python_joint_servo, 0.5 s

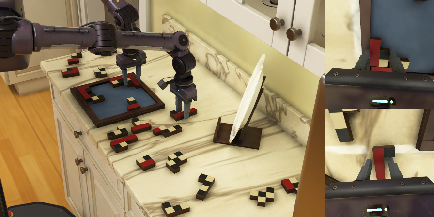R joints 82 -4 -129 17 -67 33 104, 657 -158 22, 0 0 -100, -30 95 0, 39. L joints 99 17 -127 84 -57 12 -99, 520 99 34, 0 0 -100, -97 -23 0, 46. Torso joints 851. Base. Camera 171 -1671 1096, 22 80 -55, 97 -26 0
right.servo_j([1.430, -0.062, -2.256, 0.304, -1.173, 0.574, 1.807])
right.gripper.move(0.039)
left.servo_j([1.729, 0.291, -2.208, 1.460, -0.990, 0.210, -1.726])
left.gripper.move(0.046)
torso.move(0.851)
base.move(0.000, 0.000, 0.000)

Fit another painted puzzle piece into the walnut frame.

right.servo_j([1.429, -0.061, -2.251, 0.305, -1.173, 0.569, 1.806])
right.gripper.move(0.011)
left.servo_j([1.727, 0.290, -2.209, 1.458, -0.989, 0.209, -1.727])
left.gripper.move(0.061)
